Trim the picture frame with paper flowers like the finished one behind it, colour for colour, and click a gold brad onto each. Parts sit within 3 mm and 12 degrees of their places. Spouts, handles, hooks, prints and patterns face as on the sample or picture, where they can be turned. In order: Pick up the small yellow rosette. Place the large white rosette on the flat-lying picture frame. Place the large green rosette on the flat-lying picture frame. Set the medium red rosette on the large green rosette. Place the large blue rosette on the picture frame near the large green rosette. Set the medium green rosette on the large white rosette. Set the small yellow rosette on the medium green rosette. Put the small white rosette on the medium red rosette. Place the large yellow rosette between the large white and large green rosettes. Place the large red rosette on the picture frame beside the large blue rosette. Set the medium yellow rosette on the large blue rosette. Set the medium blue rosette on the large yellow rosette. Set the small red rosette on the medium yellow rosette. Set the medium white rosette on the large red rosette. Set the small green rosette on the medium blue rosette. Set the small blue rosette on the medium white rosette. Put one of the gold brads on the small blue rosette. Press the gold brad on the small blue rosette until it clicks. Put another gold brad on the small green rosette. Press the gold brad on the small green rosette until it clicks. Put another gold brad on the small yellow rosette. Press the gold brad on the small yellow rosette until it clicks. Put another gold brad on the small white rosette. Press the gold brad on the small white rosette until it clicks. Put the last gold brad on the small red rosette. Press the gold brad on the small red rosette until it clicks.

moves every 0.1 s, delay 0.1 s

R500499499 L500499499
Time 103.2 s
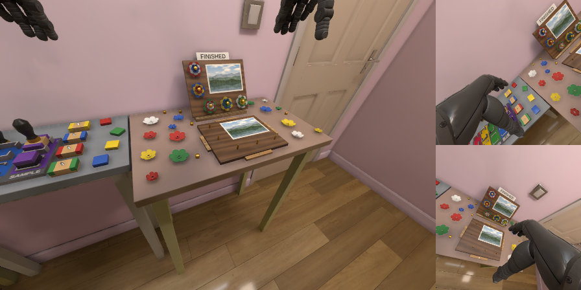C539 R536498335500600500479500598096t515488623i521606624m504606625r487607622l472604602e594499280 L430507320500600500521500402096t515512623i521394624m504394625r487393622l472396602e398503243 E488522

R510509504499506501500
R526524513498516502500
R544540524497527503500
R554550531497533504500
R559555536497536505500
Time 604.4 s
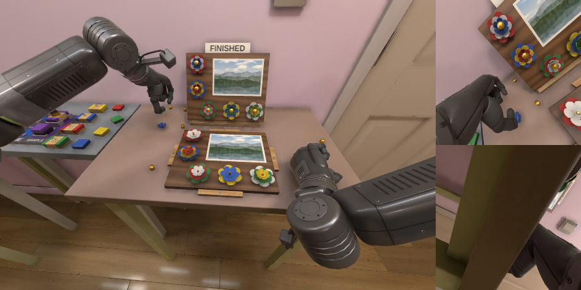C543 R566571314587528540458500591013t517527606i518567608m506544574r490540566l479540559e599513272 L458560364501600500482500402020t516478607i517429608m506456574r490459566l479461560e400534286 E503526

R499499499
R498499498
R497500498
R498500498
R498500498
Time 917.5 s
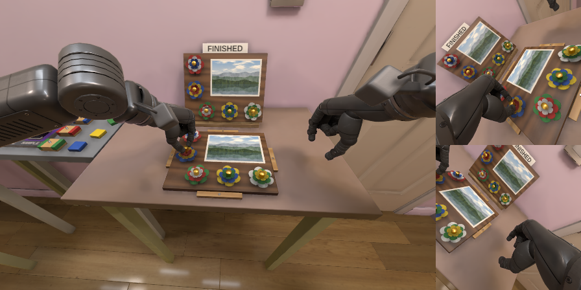C543 R555553312500600500481500598026t515519624i515575626m506543574r490540566l479539560e625531252 L479563323502600504444504417001t515465624i516442625m507456565r490459558l478459552e390532277 E503526

L499502499
L500501499
Lt500497499i500503499
L500500499t499500500i500499500
Lt500501500
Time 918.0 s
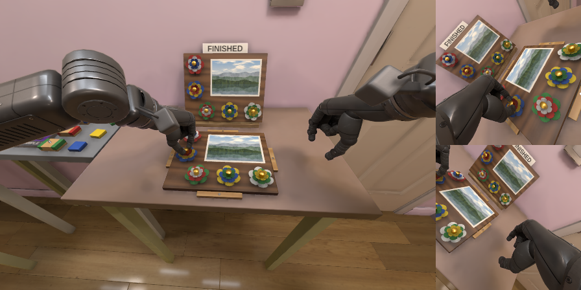C543 R555553312500600500481500598026t515519624i515575626m506543574r490540566l479539560e625531252 L479564323502600503444504417003t515466624i516441625m507456565r490459558l478459552e390532277 E503526

Lt500501500i500498500
Lt501502500i500498500
Lt500502500
Li499498500m500500501
Li500498500m500501504r500500502l500500502
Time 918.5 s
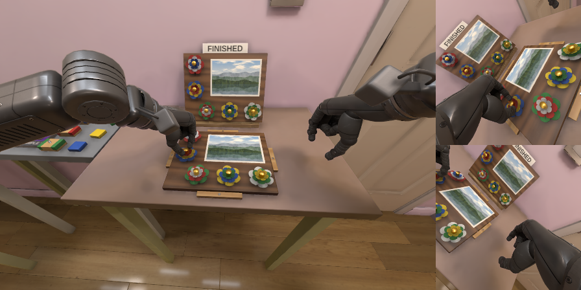C543 R555553312500600500481500598026t515519624i515575626m506543574r490540566l479539560e625531252 L479565323502600504444504417006t515469624i516439625m507456565r490459558l478459552e390532277 E503526

Lt500501500i500498500m500500505l500501503
Lr500501506
Lm499499504
Lm499500502r500501505l500500502
L500496499m500500502r500500502
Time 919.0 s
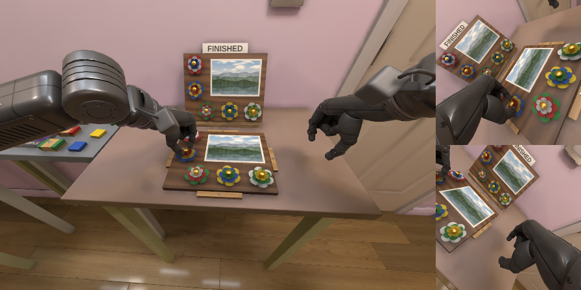C543 R555553312500600500481500598026t515519624i515575626m506543574r490540566l479539560e625531252 L479564323502600504444504417008t515470624i516437625m506456571r490460564l478460556e390532277 E503526

L500494499m500500502r500500502
L500491499m500500502l501500502
L500490499m500500502
L500492499
Ll500501501
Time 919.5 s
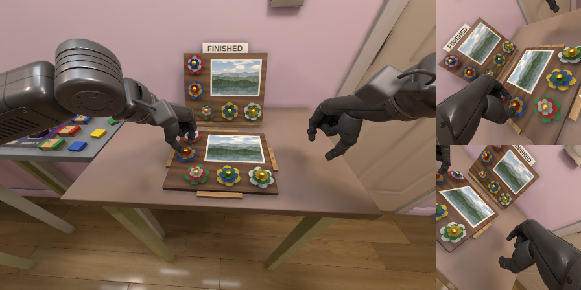C543 R555553312500600500481500598026t515519624i515575626m506543574r490540566l479539560e625531252 L479561323502600504444504417008t515470624i516437625m506456574r490460566l479460558e390531278 E503526

L499498499
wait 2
Lt500498500i500502500
Lt500496500i500505500
hold
Lt500496500i500505500
Lt500497500i501505500
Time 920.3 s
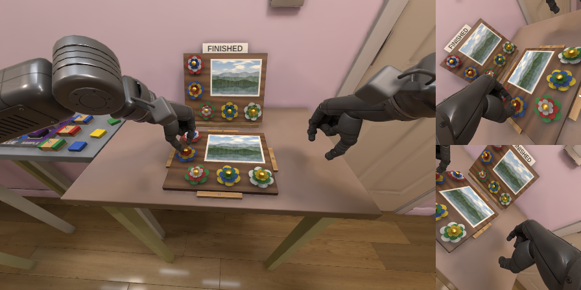C543 R555553312500600500481500598026t515519624i515575626m506543574r490540566l479539560e625531252 L479561323502600504444504417002t515466624i516441625m506456574r490460566l478461559e390531277 E503526

Lt500497500i501505500
Lt500497500i501505500
Lt499496500i500505499
hold
L500500499t500496500i500502500
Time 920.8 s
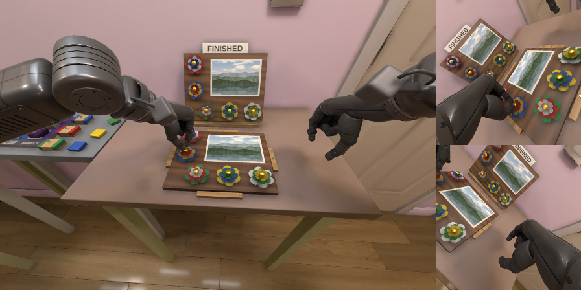C543 R555553312500600500481500598026t515519624i515575626m506543574r490540566l479539560e625531252 L479561323502600504444504417000t515461624i517448625m506456574r490460566l478461559e390531277 E503526

Li500501500
L500500499t501495498i501505498m500500499r500500499
L500500499t501492497i502509497m500500497r500500497l501500497
Lt500495498i501506498
L500501499t500496499m500500497r500500497
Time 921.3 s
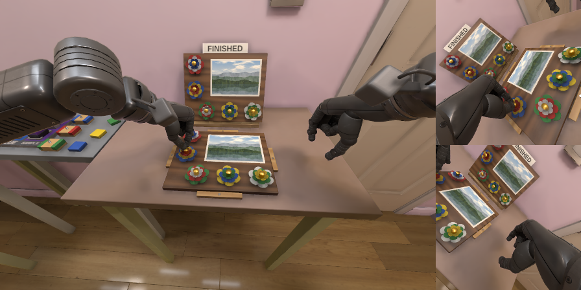C543 R555553312500600500481500598026t515519624i515575626m506543574r490540566l479539560e625531252 L479561323502600504444504417000t515460624i517449625m506456573r490460565l478461559e390531277 E503526

Lm500500497r500499497l500499498
L499502499i501504499m500500497
L499503500
L499504500r500499499
L500504499t501494498i501506498
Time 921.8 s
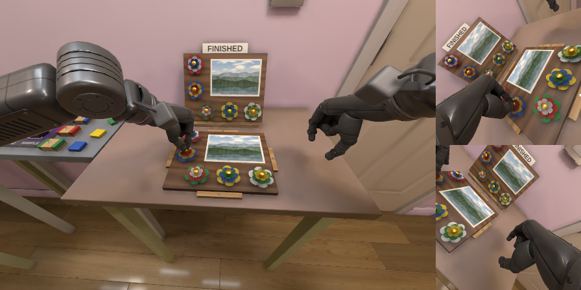C543 R555553312500600500481500598026t515519624i515575626m506543574r490540566l479539560e625531252 L479563323502600504444504417000t515460624i517449626m506456568r490459561l478460555e390532278 E503526

L500505499t501492497i501508497m500500498r500499498l500499499
L500506499r500499498l500499498
L500507499499500500500t501492498m500499498r500499498
Lm500499498r500499498
Ll500500499
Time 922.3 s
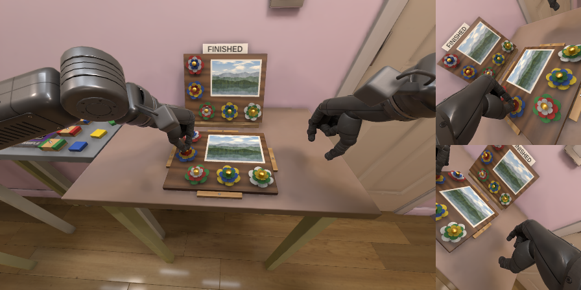C543 R555553312500600500481500598026t515519624i515575626m506543574r490540566l479539560e625531252 L479563323502600504445505417000t515460624i517450625m506456566r490458559l478459553e390532278 E503526

hold
hold
L499503499
L499500499i501507498
L500497499t501498498i500501499m500501502r500501501l501500501
L499495499t500508500i498490501m500501505r499500503l501502503
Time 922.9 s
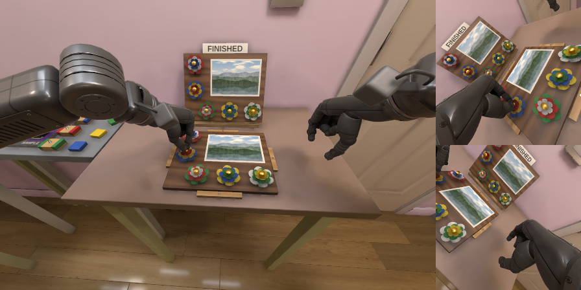C543 R555553312500600500481500598026t515519624i515575626m506543574r490540566l479539560e625531252 L479563323502600503445504417000t515460624i517449625m506455565r490458558l478459553e390532278 E503526

L498495498t500514500i497482501m500500506r500501505l501502506
L497495498t500514501i498484500m500500506
Lt500509500m500500502
Lm500500502r500500502l500500502
Lm500500502
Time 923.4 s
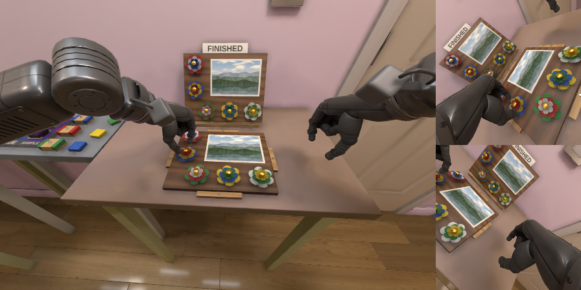C543 R555553312500600500481500598026t515519624i515575626m506543574r490540566l479539560e625531252 L478561323502600503444504417016t515475624i515432625m507456573r490459564l479461559e390531277 E503526

Li500499500r500500502
Lr500501501
L500503499500501500500r500501501e499499499
L501509499500504500500r500501501
L502510499500505500500
L501507499
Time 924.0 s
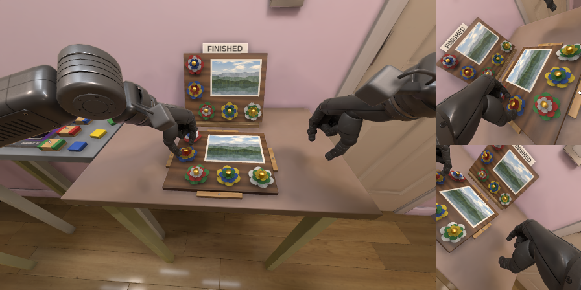C543 R555553312500600500481500598026t515519624i515575626m506543574r490540566l479539560e625531252 L479564323502600503441503419017t515475624i515431625m507456574r490460566l479461560e389532277 E503526

L500503500
L501500500
L501499500500498500500
L500499500500495500500
L499499500500491500500
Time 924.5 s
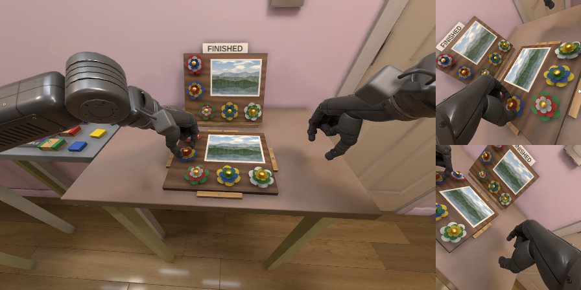C543 R555553312500600500481500598026t515519624i515575626m506543574r490540566l479539560e625531252 L479565323502600503443503418017t515475624i515431625m507456574r490460566l479461560e390533278 E503526

L500499499500488500500
L500499499500486500500
L500499499500485500500
L499499499500484500500
L499499499500485500500
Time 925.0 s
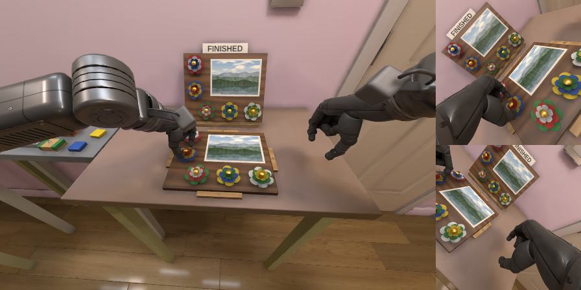C543 R555553312500600500481500598026t515519624i515575626m506543574r490540566l479539560e625531252 L479565323501600503465503406017t515475624i515431625m507456574r490460566l479461560e393530280 E503526

L500499499500487500500
L500499499500489500500e508493504
L500499499500492500500
hold
hold
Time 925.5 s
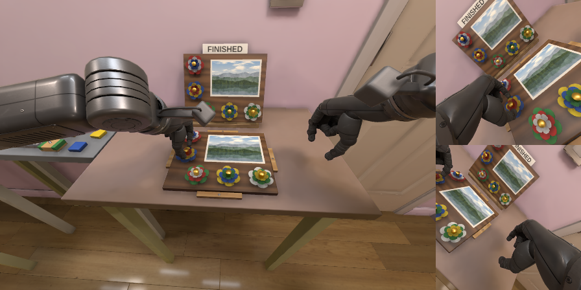C543 R555553312500600500481500598026t515519624i515575626m506543574r490540566l479539560e625531252 L479566323501600503481503402017t515476624i515431625m507456574r490460566l479461560e396528281 E503526

hold
hold
hold
L499499499500497500500
L498499499500493500500
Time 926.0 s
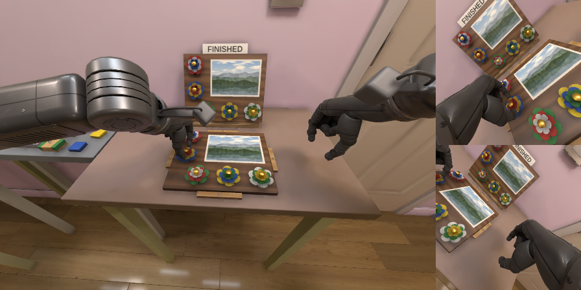C543 R555553312500600500481500598026t515519624i515575626m506543574r490540566l479539560e625531252 L479566323501600503483503402017t515476624i515431625m507456574r490460566l479461560e396527281 E503526

L497499499500490501500
L497499499500488501500
L497499499500486500500
L497499499500485500500
L496499499500485500500
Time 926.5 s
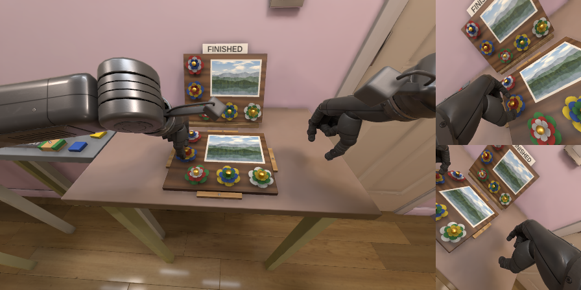C543 R555553312500600500481500598026t515519624i515575626m506543574r490540566l479539560e625531252 L477566323500600503505503400017t515476624i515431625m507456574r490460566l479461560e400525284 E503526

L497499499499485500500e510492504
L497499499499487500500
L498498499500490500500t500498500i500502500
L499499498499495500500t500497500i500503500m500500499r500500499l500500499
L499500498498499500500t500499500i500501500m499500500r500500501l501500500
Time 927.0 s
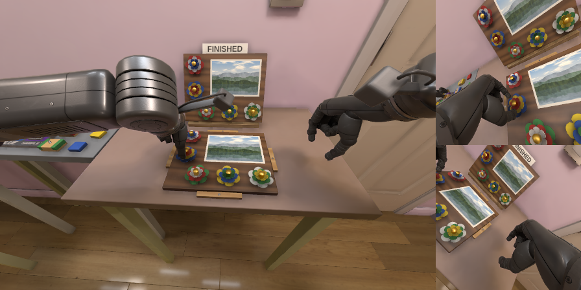C543 R555553312500600500481500598026t515519624i515575626m506543574r490540566l479539560e625531252 L476565323500600501525501403015t515474624i515432625m507456574r490460566l479461559e404523285 E503526

L499500500495501499500
L499501501492501498500m500500501r500500501
L500500500494499498500
L500500499497498499500
L501499498500497500500
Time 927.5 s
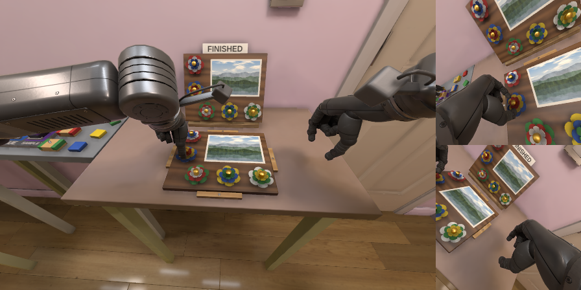C543 R555553312500600500481500598026t515519624i515575626m506543574r490540566l479539560e625531252 L476566323502600493525492404015t515474624i515432625m506456574r490460566l479461560e404524286 E503526

L501499498500497500500
L501499499500496500500
L501499499500496500500
L501499499500496500500
L500498499500496500500
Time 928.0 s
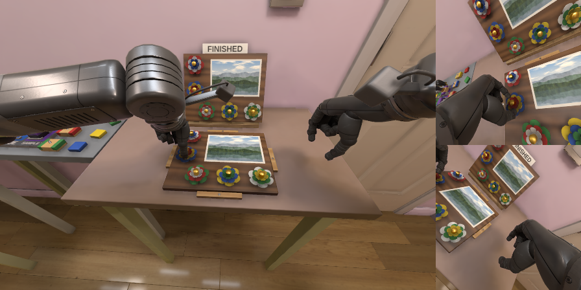C543 R555553312500600500481500598026t515519624i515575626m506543574r490540566l479539560e625531252 L477566323502600493531492405015t515474624i515432625m506456574r490460566l479461560e407523287 E503526

L500499499500496500500i500501500
L500499499500497500500
hold
hold
hold
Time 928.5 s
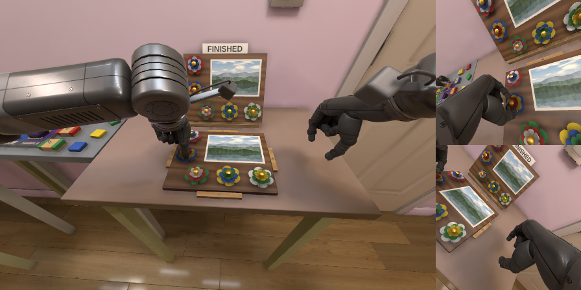C543 R555553312500600500481500598026t515519624i515575626m506543574r490540566l479539560e625531252 L477566323502600492536492407015t515474624i515432626m506456574r490460566l479461560e408523287 E503526

hold
L500499499
hold
hold
hold
